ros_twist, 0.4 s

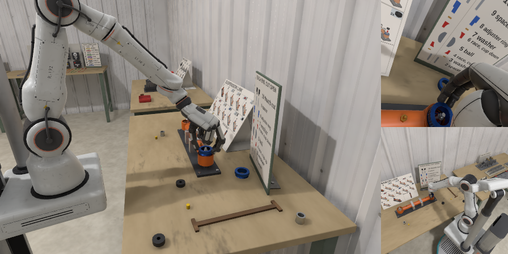R 592 4 102, 0 0 -100, 76 -65 0, 49, tips 22 30 177, 34 100 178, 9 101 178, -14 60 79, -31 60 72. Base. Camera 201 -772 549, 36 85 -38, 92 -40 -3

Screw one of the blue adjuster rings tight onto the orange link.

twist: {linear: {x: 0.000, y: -0.001, z: 0.002}, angular: {x: -0.01, y: -0.02, z: -1.33}}
gripper: {position: 0.034}
thumb: {thumb_x: 0.000, thumb_y: 0.000, thumb_z: 0.000}
index: {index_x: 0.000, index_y: 0.000, index_z: 0.000}
middle: {middle_x: 0.000, middle_y: 0.000, middle_z: 0.000}
ring: {ring_x: 0.000, ring_y: 0.000, ring_z: 0.000}
little: {little_x: 0.000, little_y: 0.000, little_z: 0.000}
cmd_vel: {linear: {x: 0.000, y: 0.000}, angular: {z: 0.000}}
